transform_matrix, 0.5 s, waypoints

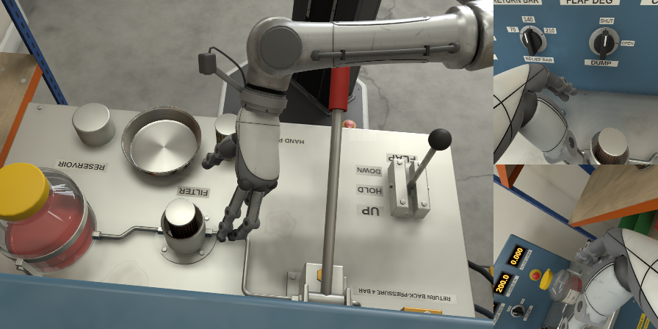R 621 -128 1078, 13 99 -6, 96 -14 -25, 104, tips 9 -10 133, 25 112 135, 7 113 135, -11 113 131. L 632 420 973, 49 -20 -85, -35 -94 2, 104, tips 9 10 133, 26 -112 135, 6 -113 135, -11 -43 72. Camera 805 689 1612, -33 -38 -86, -77 64 1
right matrix: 0.253 0.958 0.132 0.621 0.023 -0.142 0.990 -0.128 0.967 -0.247 -0.058 1.078; gripper: 0.104; thumb: 0.009 -0.010 0.133; index: 0.025 0.112 0.135; middle: 0.007 0.113 0.135; ring: -0.011 0.113 0.131
left matrix: 0.798 -0.352 0.489 0.632 -0.288 -0.936 -0.204 0.420 0.530 0.022 -0.848 0.973; gripper: 0.104; thumb: 0.009 0.010 0.133; index: 0.026 -0.112 0.135; middle: 0.006 -0.113 0.135; ring: -0.011 -0.043 0.072

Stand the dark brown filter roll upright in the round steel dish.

right matrix: 0.251 0.959 0.131 0.621 0.022 -0.141 0.990 -0.129 0.968 -0.246 -0.057 1.078
left matrix: 0.808 -0.441 0.391 0.655 -0.415 -0.897 -0.154 0.389 0.418 -0.038 -0.907 0.959
